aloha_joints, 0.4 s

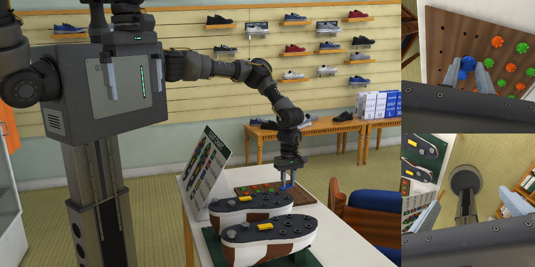R joints 161 14 -129 125 -36 47 -160, 366 -124 1356, 0 0 -100, 0 -100 0, 110. L joints 76 66 -122 83 -45 -1 71, 402 571 867, 0 0 -100, -61 -79 0, 29. Torso joints 891. Base. Camera 908 -529 1442, -64 72 -28, 76 65 -5
[1.324, 1.157, -2.125, 1.454, -0.782, -0.019, 1.231, 0.26, 2.806, 0.243, -2.250, 2.184, -0.625, 0.821, -2.784, 1.00, 0.891, 0.000, 0.000, 0.000]

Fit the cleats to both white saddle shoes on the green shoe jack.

[1.490, 1.158, -2.059, 1.743, -1.020, -0.126, 1.461, 0.00, 2.804, 0.242, -2.251, 2.186, -0.624, 0.818, -2.783, 1.00, 0.892, 0.000, 0.000, 0.000]
